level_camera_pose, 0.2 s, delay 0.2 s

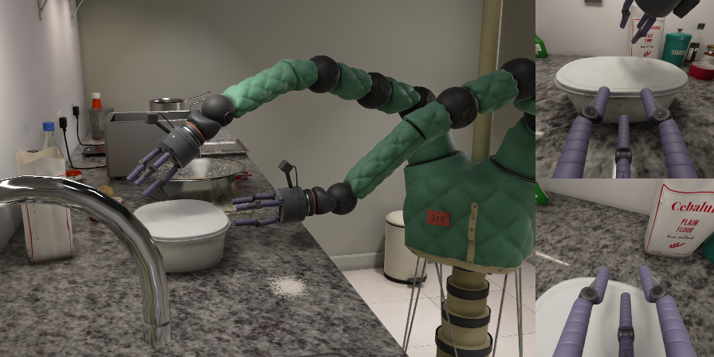R -281 304 1188, -67 58 -45, -73 -41 55, 41. L -67 378 1222, -97 3 -24, -23 -50 84, 44. Camera 466, 0 24 97, 100 1 0
R430576547433558455427459555041 L483595555403503476477450584044

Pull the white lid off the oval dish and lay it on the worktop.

R429576545432558454428459556041 L483594556403503476477450584041
